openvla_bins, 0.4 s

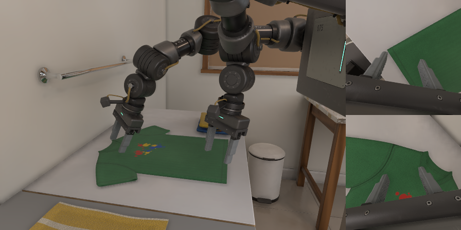R -179 90 829, -39 86 34, -54 -51 67, 62. L 125 104 701, -18 93 31, -59 -35 73, 65. Camera 384, 1 -96 -29

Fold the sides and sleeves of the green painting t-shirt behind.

108 136 135 108 173 156 132 139 139 155 119 179 150 139
